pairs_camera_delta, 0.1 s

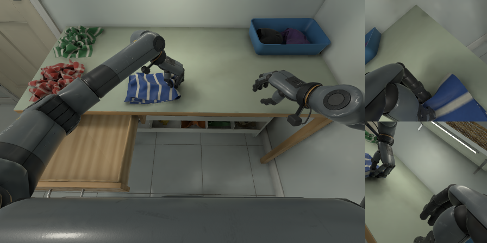R 261 -91 549, -14 18 97, -36 -92 12, 29, tips 17 24 123, 26 70 125, 6 70 125, -15 69 121. L -37 -159 724, -6 50 86, -100 4 -9, 0, tips 16 -36 124, 24 -52 125, 6 -53 125, -13 -48 121. Base. Head 0 60. Camera 1370, 0 -50 -87

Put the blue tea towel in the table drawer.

R: position x=+0 y=+0 z=+0 grip=+1 thumb thumb_x=+0 thumb_y=-1 thumb_z=+0 index index_x=+0 index_y=+0 index_z=+0 middle middle_x=+0 middle_y=+0 middle_z=+0 ring ring_x=+0 ring_y=+0 ring_z=+0 | L: position x=-5 y=-9 z=-17 rotation rx=+0.0 ry=+0.0 rz=-0.1 grip=-1 thumb thumb_x=+4 thumb_y=-30 thumb_z=-13 index index_x=-2 index_y=+20 index_z=-9 middle middle_x=+0 middle_y=+9 middle_z=-5 ring ring_x=+0 ring_y=+0 ring_z=+0 | base forward=+0 left=+0 turn_left=+0.0
